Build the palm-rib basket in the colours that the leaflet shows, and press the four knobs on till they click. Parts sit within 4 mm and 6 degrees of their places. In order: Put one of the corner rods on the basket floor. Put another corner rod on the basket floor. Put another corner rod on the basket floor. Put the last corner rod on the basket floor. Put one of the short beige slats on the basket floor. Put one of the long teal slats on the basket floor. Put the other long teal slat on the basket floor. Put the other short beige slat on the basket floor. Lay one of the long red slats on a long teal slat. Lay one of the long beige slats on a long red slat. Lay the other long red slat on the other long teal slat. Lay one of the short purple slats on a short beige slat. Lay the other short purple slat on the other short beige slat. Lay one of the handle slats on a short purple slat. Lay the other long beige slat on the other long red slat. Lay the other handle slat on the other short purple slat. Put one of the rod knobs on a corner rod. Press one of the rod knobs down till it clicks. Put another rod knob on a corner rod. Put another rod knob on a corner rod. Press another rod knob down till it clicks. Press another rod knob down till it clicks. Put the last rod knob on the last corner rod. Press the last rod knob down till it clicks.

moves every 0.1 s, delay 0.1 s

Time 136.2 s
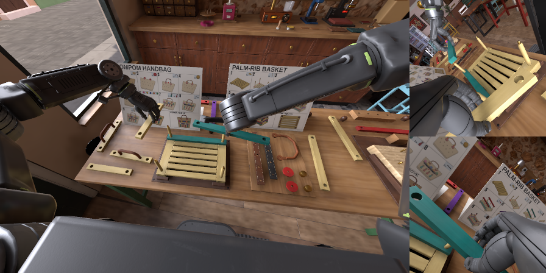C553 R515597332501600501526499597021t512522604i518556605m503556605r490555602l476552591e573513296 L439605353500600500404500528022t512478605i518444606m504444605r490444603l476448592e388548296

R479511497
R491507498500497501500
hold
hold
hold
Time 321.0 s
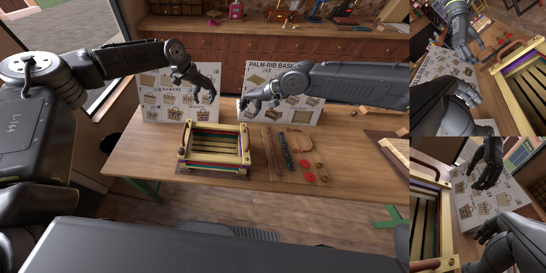C553 R545594354499600500439500579038t512514605i518564606m503565605r489565602l477567592e606533280 L502590364499600500402499480038t513486605i518436605m503436605r489434602l477434592e421538316

R587512518501531499500e519509478 L575495498501461499500
R588513514500530499500e519515478 L573498499501464499500
R588513512500530499500e517518480 L567502499501468499500e570482499
R588513510500529499500e514517483 L551508499502476499500e556495499
R587513510500528499500e510513487 L533512499502484499500
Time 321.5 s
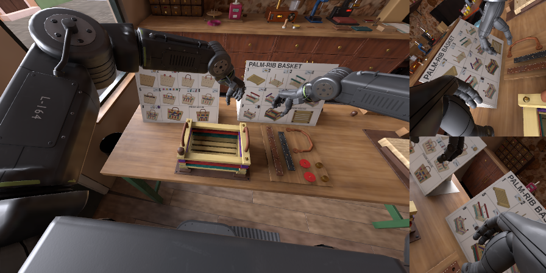C553 R580599361499600500478500597038t512514605i518564606m503565605r489565602l477567592e614538271 L529590364499600499423499437038t513486605i518436605m503436605r489434602l477434592e446527317

R586516509500526499500e506512493 L516511499501491499500
R584520509500525498500e502512500
R577529508500522498500 L501502499
R567535506500520498500
R548537504500515498500
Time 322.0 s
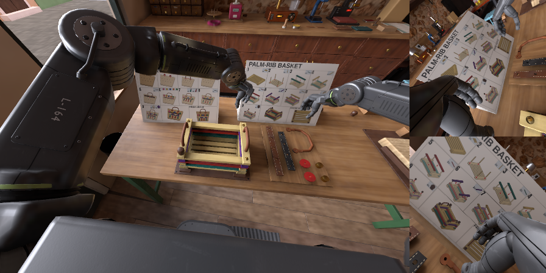C553 R613609365499600500511500599038t512514605i518564606m503565605r489565602l477567592e615543269 L534593364500600500428500431038t513486605i518436605m503436605r489434602l477434592e452527317

R529533502500511499500e496521509
R512522501
R504512499501503499500
hold
hold
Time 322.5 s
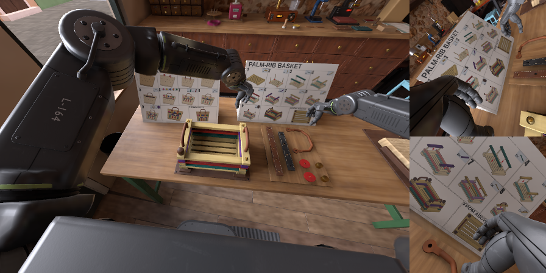C553 R621618365499600500520500598038t512514605i518564606m503565605r489565602l477567592e615549271 L534593364500600500428500431038t513486605i518436605m503436605r489434602l477434592e451527317

hold
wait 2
R498499499
R497498499 L497499499
R496498499
R497498499 L497499499
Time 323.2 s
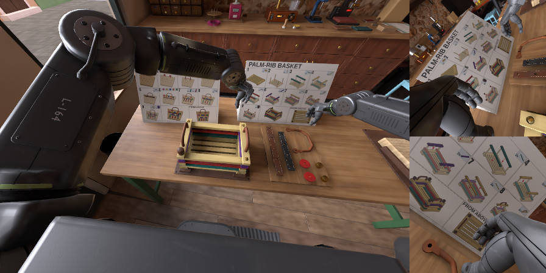C553 R620618365500600500521500598038t512514605i518564606m503565605r489565602l477567592e615549271 L534593364500600500428500431038t513486605i518436605m503436605r489434602l477434592e451527317

hold
hold
hold
B500499500
B501496500
B503490500
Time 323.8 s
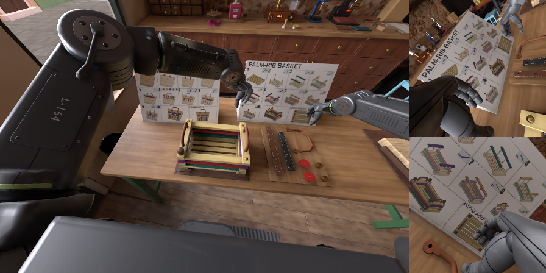C553 R620618365500600500520500598038t512514605i518564606m503565605r489565602l477567592e615549271 L534593364500600500428500431038t513486605i518436605m503436605r489434602l477434592e451527317

B505484500
B506479500
B507474500
B509469500
L499499498 B511464500
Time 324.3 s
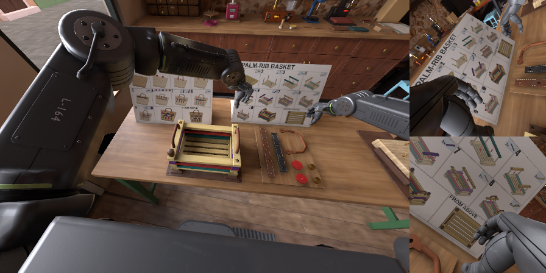C553 R621618365500600500520500598038t512514605i518564606m503565605r489565602l477567592e613549271 L534593365500600500428500431038t513486605i518436605m503436605r489434602l477434592e450527317

B512459500
B513455500
B514451500
B515447500
B516443500
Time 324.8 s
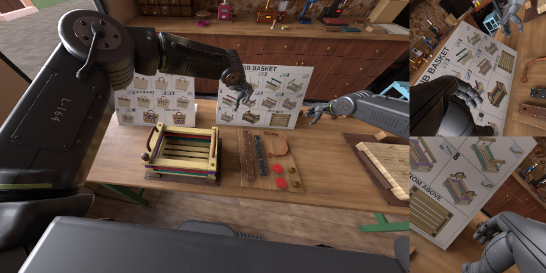C553 R621618365500600500520500598038t512514605i518564606m503565605r489565602l477567592e615549271 L534593364500600500428500431038t513486605i518436605m503436605r489434602l477434592e452527317

B517441499
B518439499
B519436500
B519434500
B519433500
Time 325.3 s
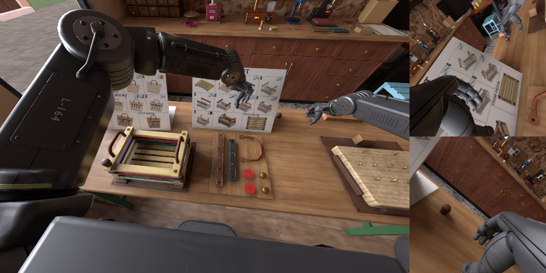C553 R621618365500600500520500598038t512514605i518564606m503565605r489565602l477567592e615549271 L534593364500600500428500431038t513486605i518436605m503436605r489434602l477434592e451527317

B519433500
B520432500
B520432500
B519433500
B519435500
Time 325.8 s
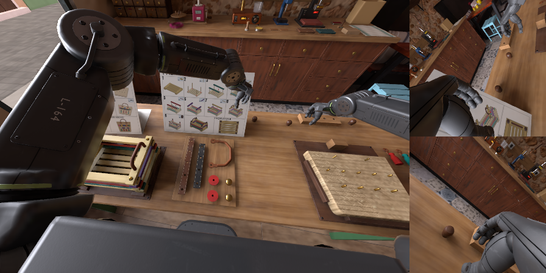C553 R620618365500600500520500598038t512514605i518564606m503565605r489565602l477567592e611549271 L533593364500600500428500431038t513486605i518436605m503436605r489434602l477434592e447527316

B519436500
B518438500
B517440500
B516443499
B515446500
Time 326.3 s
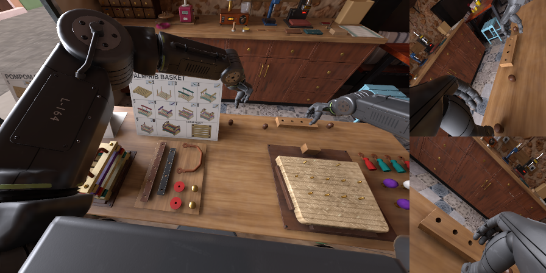C553 R620618365500600500520500598038t512514605i518564606m503565605r489565602l477567592e611549271 L533593364500600500428500431038t513486605i518436605m503436605r489434602l477434592e448527316

B514450500
B514454500
B512459500
B511463500
B509468500
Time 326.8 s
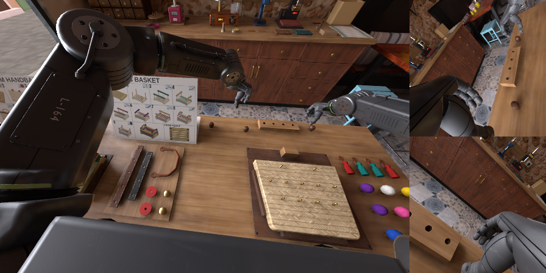C553 R620618365500600500520500598038t512514605i518564606m503565605r489565602l477567592e612549271 L533593364500600500428500431038t513486605i518436605m503436605r489434602l477434592e448527316

B508473500
B506478500
B505483500
B503489500
hold
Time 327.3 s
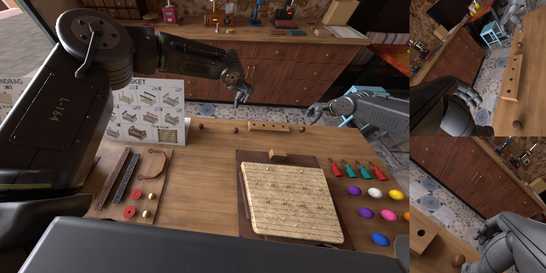C553 R620618365500600500520500598038t512514605i518564606m503565605r489565602l477567592e614549271 L533593364500600500428500431038t513486605i518436605m503436605r489434602l477434592e450527317

hold
hold
hold
hold
R505508502t500502500i500498500m500498500r500498500 L501510499e501511503
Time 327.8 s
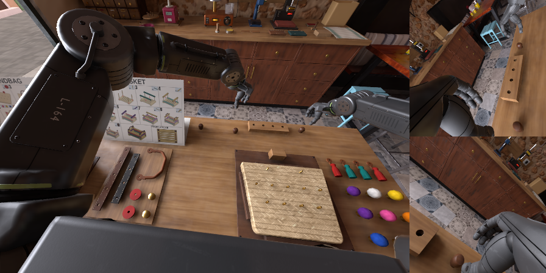C553 R620618365500600500520500598038t512514605i518564606m503565605r489565602l477567592e615549271 L534593364500600500428500431038t513486605i518436605m503436605r489434602l477434592e451527317

R509516504t501505499i500497499l500498500 L501522499e502521506
R509525504t501509498i500494499m500497499 L502541500e506533508
R507531503t500501500i500499500m500499500 L504555500e509545509
R503534501i500501500 L506564500
R501533500 L507564499e512551504
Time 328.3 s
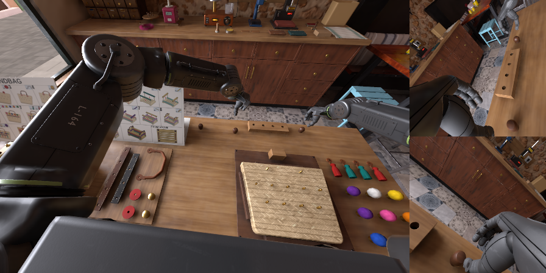C553 R624626367500600500520500598030t513519604i518561605m503562605r489563602l477565592e613553274 L535606365500600500428500431038t513486605i518436605m503436605r489434602l477434592e452536319

R499527499 L505553498
R499521499 L503540498
R498514499 L501523498e506524500
R498510498
L499503499
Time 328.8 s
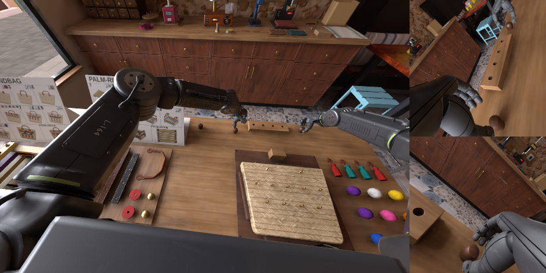C553 R624636367500600500520500598033t512516605i518562605m503563605r489563602l477565592e610559277 L537624365500600500428500431038t513486605i518436605m503436605r489434602l477434592e456551320

hold
hold
hold
Rt500506500i500495501m500495500r500494500l500495500 L498505500t500496500i500501500r500503500l500502500
Ri500490501l500490500 L498512502t500491499i499504500m500502500
Ri500495500m500495500r500494500l500496500 L497519503t500497500i500501500m500501500
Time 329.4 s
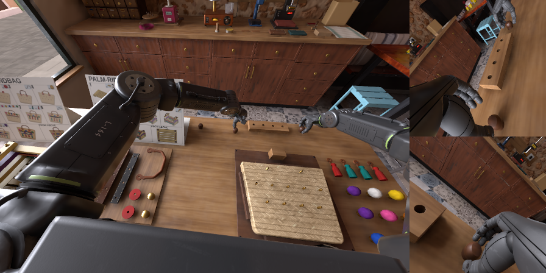C553 R624637367500600500520500598026t513520605i518558606m504559605r489559602l476560592e610560278 L537626365500600500428500431034t513483605i518437605m503436605r489436602l477435592e456553320

Rt500505500i500494500m500495500r500494500l500495500 L498523502t500501500m500502500
Rt500501500i500496499m500497500r500495500l500497500 L498523500i500499500
Rt501505499i500493499m500499500r500493500l500493500 L499521499
Rt501510497i499491498m500499499 L499516499
Rt502514496m500499499 L499512498
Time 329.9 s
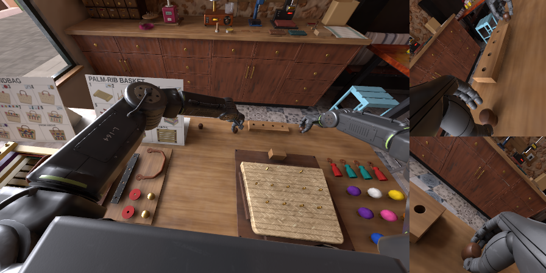C553 R624637367500600500520500598022t512521605i518555606m504556605r489551603l476552592e610560278 L536635366500600500428500431034t513484605i518437605m503438605r489437602l477436592e458560319

Ri499491497
Rt502514497i500489497m500497499r500498500l501498500
Rt501512497m500496499
hold
hold
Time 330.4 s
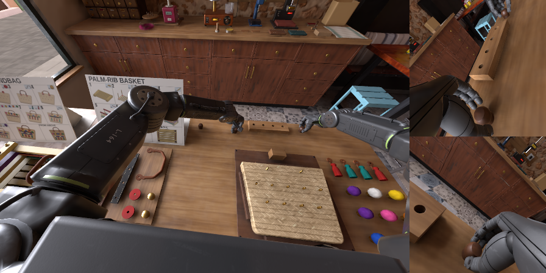C553 R624637367500600500520500598021t512522605i518555606m503556605r489548603l477550592e610560278 L536637366500600500428500431034t513484605i518437605m503438605r489437602l477436592e458561319

Lt500497500i500503500m500502500r500503500l500503500
Lt500495500i500508500m500508500r500505500l500505500
Lt500495500i500505500m500505500l500505500
Lt500495500i500505500m500505500r500505500l500505500
Lt500495500i500504500m500504500r500505500l500505500
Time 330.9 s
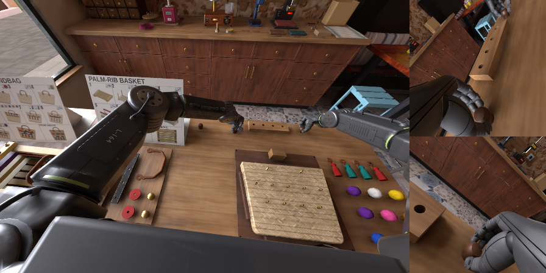C553 R624637367500600500520500598020t512522605i519555606m503555605r489548603l477549592e610560278 L536637366500600500428500431024t513480605i518443605m503443605r489442602l477441592e458561319

Rt503513497 Lt500498500i500502500m500501500r500506500l500506500
Lt500494498i500504499m500501499
Lt501489497i500505498m500502499
Lt501488497i500506498
Lt501488497i500507498m500504499r500502500l500502500
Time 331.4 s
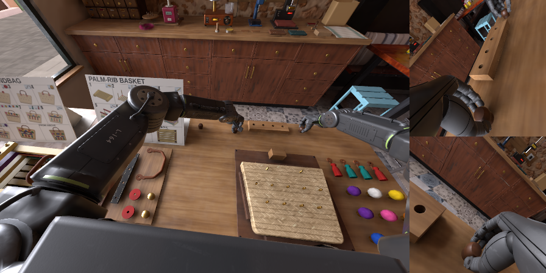C553 R624637367500600500520500598020t513522605i519555606m503555605r489548603l477549592e610560278 L536637366500600500428500431021t513478604i518444605m503444605r489448602l477447592e458561319

hold
Li499508498m500505498
hold
hold
R499488499 L498489499
R497477498500499500500 L496478498e494484502
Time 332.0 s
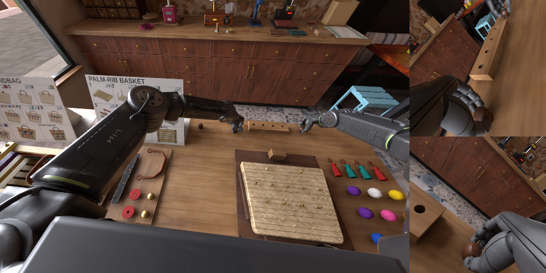C553 R624637367500600500520500598020t513522605i519555606m503555605r489548603l477549592e610560278 L536637366500600500428500431021t513478604i517444605m503444605r489450602l476449592e458561319

R486464491500496500500 L486464495500502500500e480473505
R471458483500491500500 L472457490500503500500e465465507
R452460472500486500500 L452458483500505500500
R437466464500483500500 L436462478500507500500
R428473458500480500500e516484468 L425468475499508500500e421467492
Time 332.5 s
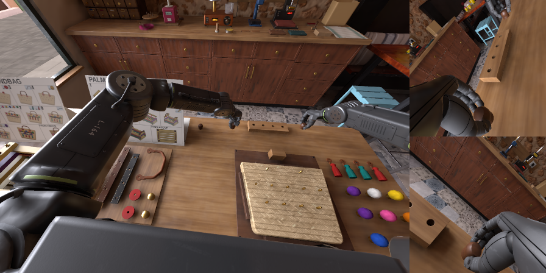C553 R614624362500600500510500599020t513522605i519555606m503555605r489548603l477549592e616550268 L527623363500600501425501433021t513478604i517444605m503444605r489450602l476449592e441548321

R424477456500477501500e512488472 L420471473499509500500e421470485
R423479455499475501500 L419473472499509500500
R423480454499474501500 L419474472499510501500
R423480455499473501500 L419475472499510501500
R422481455499472501500 L419475472499511501500
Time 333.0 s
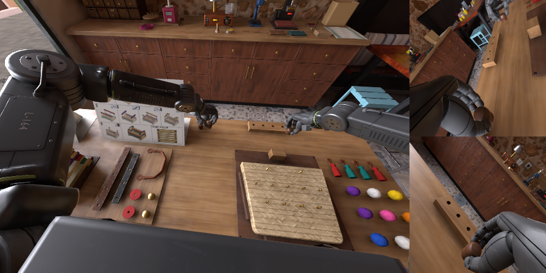C553 R585615345501600501478499598020t513522605i519555606m503555605r489548603l477549592e621547257 L495612354500600501418501443021t513478604i517444605m503444605r489450602l476449592e409538312

R422481455499471501500e499493502 L419475472499511500500e430495448
R422481455499470501500e496490509 L419475472499511500500
R423481455499470500500 L420475472498511500500
R423481455499470500500 L420475472498511500500
R424481455499470501500 L420475472499510501500
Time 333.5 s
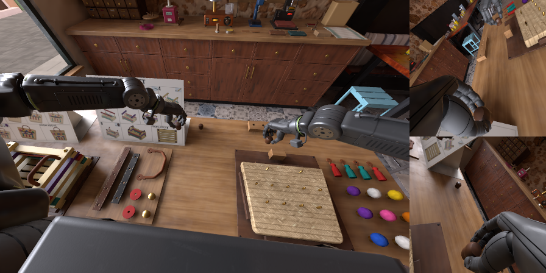C553 R554608328501600501442500581020t513522605i519555606m503555605r489548603l477549592e620544261 L463602343500600501410501456021t513478604i517444605m503444605r489450602l476449592e381540288

R424481455499469501500e481484536 L420475472499510501500
R424481454499470501500e475481542 L420475472499510501500
R424481455500470501500e466478548 L421475473499509500500
R424481454499471501500 L423478474499508500500
R424481455500471501500 L429482475499507500500
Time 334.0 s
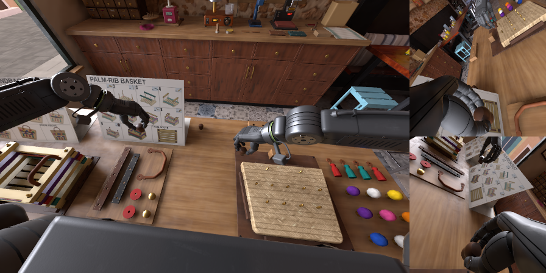C553 R526601312501600501416500554020t513522605i519555606m503555605r489548603l477549592e613538273 L434593334500600501406500467021t513478604i517444605m503444605r489450602l476449592e370548266

R424481454499473501500 L444493480499506501500
R424481454499474501500 L462504486
R424481454499475501500e426479546 L479507492t500489497m501504499
R425481455500477501500e420478539
R427484456500479501500
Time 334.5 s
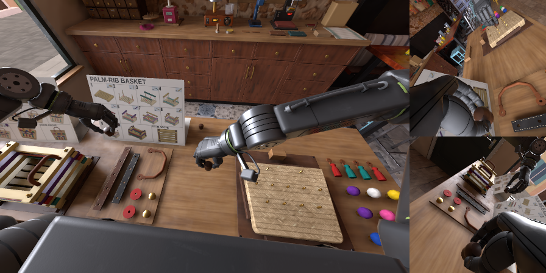C553 R492592293501600500401501516020t513522605i519555606m503555605r489548603l477549592e584527298 L412591327500600500404500474021t513478604i517444605m503444605r489450602l476449592e368555253

R432488458499482501500
R447498466499486501500
R464506476499490502500
R481508486
hold
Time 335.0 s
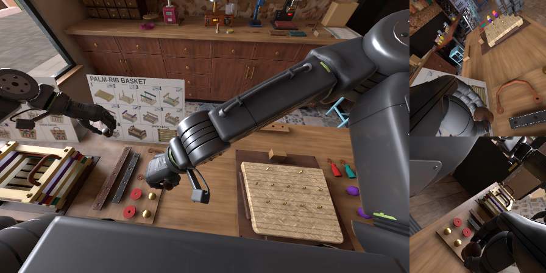C553 R471590281501600500400501496020t513522605i519555606m503555605r489548603l477549592e562525305 L412591327500600500403500474021t512478604i517444605m504444605r489450602l476449592e368554253

R498502497500499501500t501513496i498488496m501498499
hold
hold
hold
Ri500490497
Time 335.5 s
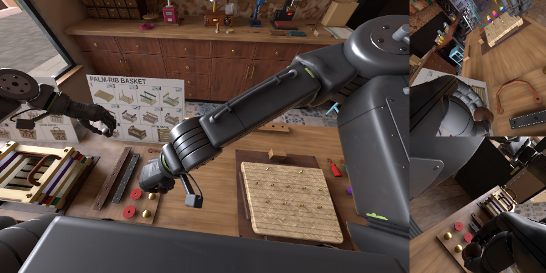C553 R468591279500600500400500493021t512521604i517555606m504555605r489548603l477549592e559526306 L412591327500600500403500474021t512478604i517444605m504444605r489450602l476449592e368554253

hold
R503500499 L503499499
hold
R503500499 L503499499
hold
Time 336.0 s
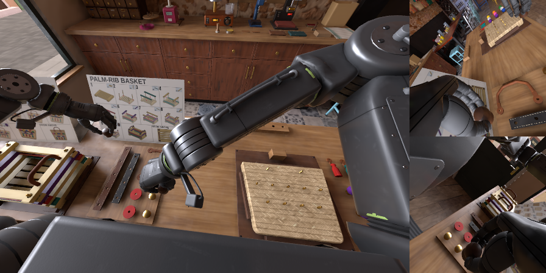C553 R469591279500600500400500493021t512522604i518555606m504555605r489548603l477549592e560526305 L412591327500600500404500474021t512478604i517444605m504444605r489450602l476449592e368554253

hold
hold
B500501500
B500505500
B499512500
B498520500
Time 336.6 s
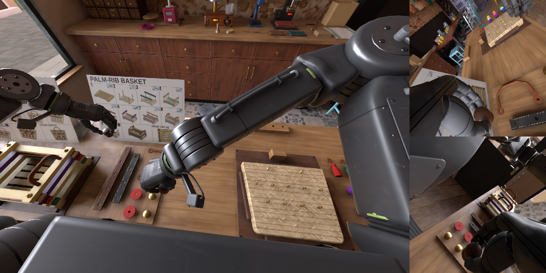C553 R469591279500600500400500493021t512522604i518555606m504555605r489548603l477549592e558526306 L412591327500600500403500474021t512478604i517444605m504444605r489450602l476449592e366554253

B497528500
B497535500
B496541501
B496546501
B495551500
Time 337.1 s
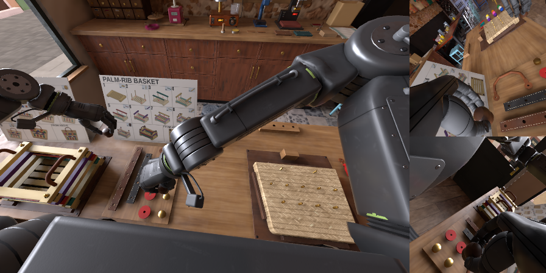C553 R469591279500600500400500493021t512522604i518555606m504555605r489548603l477549592e557526306 L412591327500600500404500474021t512478604i517444605m504444605r489450602l476449592e365554253

B495556500
B494560500
B494562501
B494563501
B495564500
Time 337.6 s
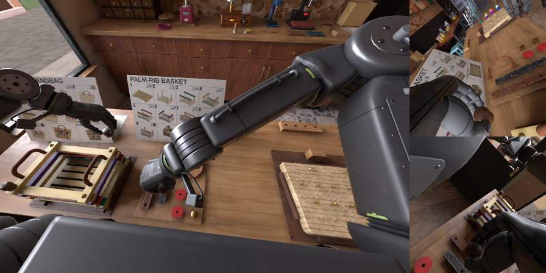C553 R469591279500600500400500493021t512522604i518555606m504555605r489548603l477549592e560526305 L412591327500600500404500474021t512478604i517444605m504444605r489450602l476449592e368554253

B495564500
Lt502489497 B494563500
B494561501
B495558501
B495554501
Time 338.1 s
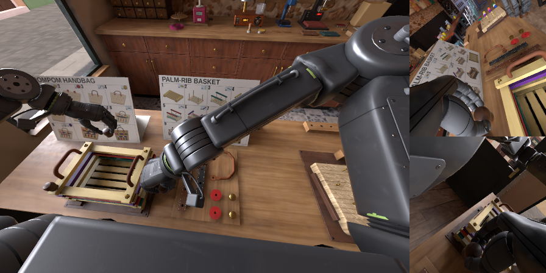C553 R469591279500600500400500493021t512522604i518555606m504555605r489548603l477549592e557526306 L413591327500600500404500474021t513478604i517444605m504444605r489450602l476449592e365554253

B495549500
B496544500
Rt503514497i500489497m499498500 B497538500
B497532500
B498525500
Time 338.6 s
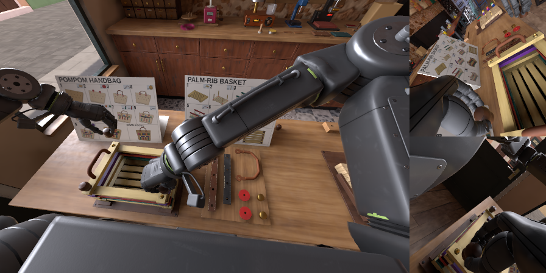C553 R469591279500600500400500493021t513522604i518555606m504555605r489548603l477549592e560527305 L413591327500600500403500474021t513478604i517444605m504444605r489450602l476449592e367554253

B498517500
B499510500
hold
hold
Lt500489497
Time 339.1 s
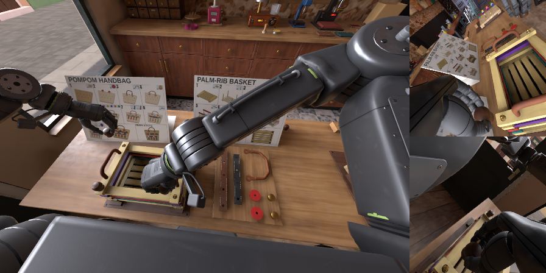C553 R469591279500600500400500493020t513522605i519555606m503555605r489548603l477549592e561527305 L413591327500600500403500474021t513478604i517444605m504444605r489450602l476449592e368554253

hold
hold
hold
hold
hold
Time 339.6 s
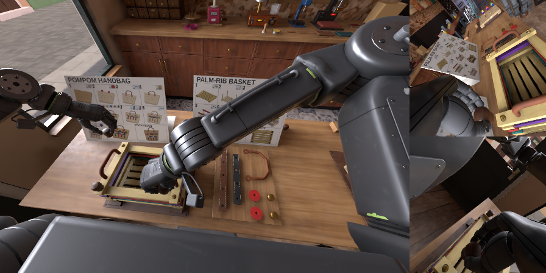C553 R469591279500600500400500493020t513522605i519555606m503555605r489548603l477549592e560526305 L413591327500600500404500474021t513478604i517444605m504444605r489450602l476449592e368554253

R505507499 L505506499
R508514499 L508514499
R510520499 L511519499
R510519499 L511518500500501500500
R508514499 L508512499
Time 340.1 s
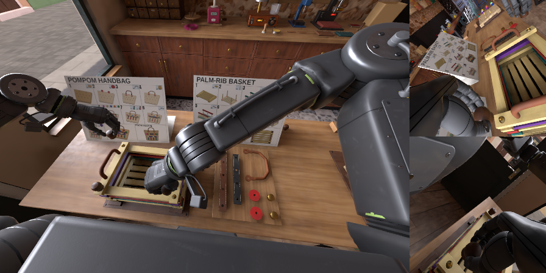C553 R471595279500600500400500493020t513522605i519555606m503555605r489548603l477549592e561529306 L414595327500600500404500474021t513478604i517444605m504444605r489450602l476449592e368554254

L505506499
R502502498
Rt501513497m501498499
hold
hold
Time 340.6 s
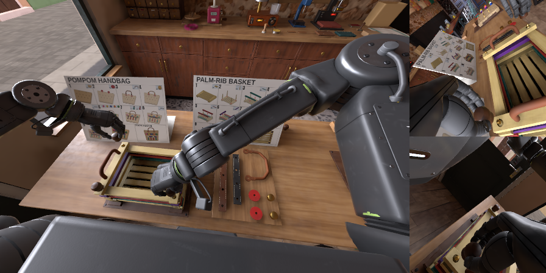C553 R472598279500600500400500493020t513522605i519555606m503555605r489548603l477549592e562532307 L416598327500600500403500475021t513478604i517444605m504444605r489450602l476449592e368554254

R500505499 L501505498
R500511499 L502511498
R500516498 L502516498
R500517498 L501516498
R500515499 L501514498
